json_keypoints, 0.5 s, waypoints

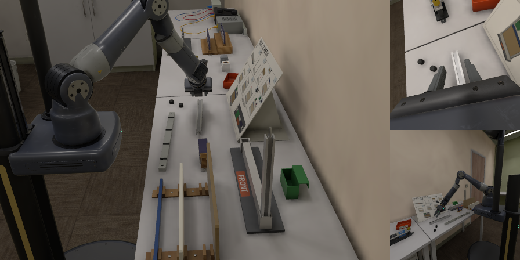R 455 480 83, 4 70 -71, 100 -6 0, 45. Base. Camera 425 -1127 801, 0 87 -49, 100 -2 -4
{"arm": {"points": [449.5, 396.0, 167.6, 422.2, 482.3, 82.4, 487.1, 478.6, 82.6]}, "base": [0.0, 0.0, 0.000]}

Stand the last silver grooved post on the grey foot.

{"arm": {"points": [450.0, 395.4, 103.8, 422.8, 481.8, 18.7, 487.7, 478.1, 18.9]}, "base": [-0.1, -0.2, 0.000]}
